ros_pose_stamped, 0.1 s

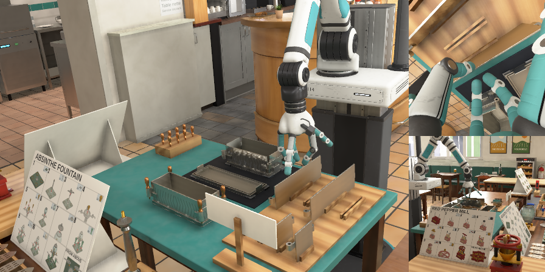R 502 74 958, 1 7 -100, -9 -99 -7, 20, tips 0 -18 147, 112 -36 130, 11 15 147, -11 15 146, -113 -36 129. Base. Camera 1520 599 1497, -70 -61 -37, -62 78 -9
pose: {position: {x: 0.5025, y: 0.0745, z: 0.9577}, orientation: {x: -0.998, y: 0.044, z: -0.003, w: 0.034}}
gripper: {position: 0.0202}
thumb: {thumb_x: 0.0000, thumb_y: -0.0178, thumb_z: 0.1468}
index: {index_x: 0.1122, index_y: -0.0362, index_z: 0.1295}
middle: {middle_x: 0.0109, middle_y: 0.0148, middle_z: 0.1469}
ring: {ring_x: -0.0108, ring_y: 0.0145, ring_z: 0.1463}
little: {little_x: -0.1126, little_y: -0.0365, little_z: 0.1292}
base: {forward: 0.0000, left: 0.0000, turn_left: 0.000}

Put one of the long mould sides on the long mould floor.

pose: {position: {x: 0.5026, y: 0.0736, z: 0.9509}, orientation: {x: -0.998, y: 0.045, z: -0.003, w: 0.034}}
gripper: {position: 0.0204}
thumb: {thumb_x: 0.0000, thumb_y: -0.0174, thumb_z: 0.1462}
index: {index_x: 0.1123, index_y: -0.0362, index_z: 0.1294}
middle: {middle_x: 0.0104, middle_y: 0.0143, middle_z: 0.1465}
ring: {ring_x: -0.0104, ring_y: 0.0142, ring_z: 0.1461}
little: {little_x: -0.1122, little_y: -0.0366, little_z: 0.1296}
base: {forward: 0.0001, left: -0.0002, turn_left: 0.000}
